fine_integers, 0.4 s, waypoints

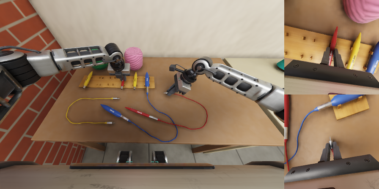R 438 -154 23, 4 41 -91, 99 -12 -1, 11. L 541 119 29, 26 -1 -97, -3 -100 0, 13. Base. Head 0 54. Camera 113 0 451, 59 0 -81, 0 -100 0
43768,-15379,2333,-21138,-18703,-4485,1089,54102,11868,2863,31096,-418,4036,1346,0,0,0,3,9438

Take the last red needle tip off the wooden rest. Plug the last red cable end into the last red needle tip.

42722,-15164,3562,-23248,-16066,-4565,0,53991,11105,5906,31100,-411,4033,32,-1,-2,3,4,9433
